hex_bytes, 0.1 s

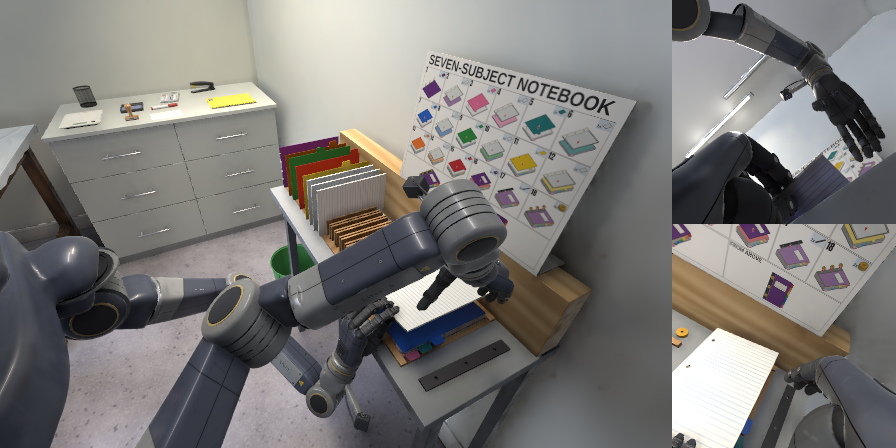R 185 414 367, -18 97 14, 89 10 43, 96, tips 15 -12 123, 21 106 124, 4 106 125, -13 107 122, -28 104 102. L 104 525 420, 79 -38 48, 35 92 16, 0, tips 16 -42 123, 22 -55 126, 5 -54 125, -13 -53 121, -27 -50 109. Base. Camera 594, 0 60 80, 100 1 0

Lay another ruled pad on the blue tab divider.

8008008008008008000008008008008008008008008008008008008008008008008008167F77EB7F57D4FFF800800800800800800800800800800800800800800800800800800
